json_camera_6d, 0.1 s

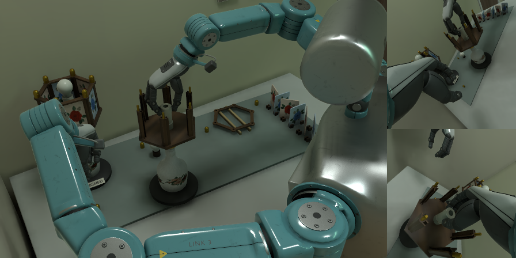R -72 -56 1111, 3 80 60, -98 15 -15, 24, tips 15 27 124, 24 66 126, 6 66 126. L -229 80 930, 4 79 61, -2 61 -79, 34, tips 15 -22 124, 24 -71 125, 7 -71 125. Base. Camera 927, -5 -80 -60
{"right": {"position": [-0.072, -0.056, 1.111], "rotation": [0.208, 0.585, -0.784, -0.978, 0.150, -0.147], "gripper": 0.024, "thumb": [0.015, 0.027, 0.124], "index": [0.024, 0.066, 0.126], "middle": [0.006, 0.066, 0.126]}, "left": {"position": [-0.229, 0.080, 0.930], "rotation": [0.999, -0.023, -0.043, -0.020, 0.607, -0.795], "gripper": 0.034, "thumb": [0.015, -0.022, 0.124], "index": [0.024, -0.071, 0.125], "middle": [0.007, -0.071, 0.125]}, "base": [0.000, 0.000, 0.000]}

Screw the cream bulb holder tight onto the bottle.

{"right": {"position": [-0.072, -0.055, 1.112], "rotation": [0.131, 0.597, -0.792, -0.991, 0.104, -0.085], "gripper": 0.009, "thumb": [0.016, 0.031, 0.123], "index": [0.023, 0.062, 0.125], "middle": [0.006, 0.063, 0.124]}, "left": {"position": [-0.229, 0.080, 0.930], "rotation": [0.999, -0.022, -0.043, -0.021, 0.606, -0.795], "gripper": 0.034, "thumb": [0.016, -0.022, 0.124], "index": [0.024, -0.071, 0.125], "middle": [0.007, -0.071, 0.125]}, "base": [0.000, 0.000, 0.000]}
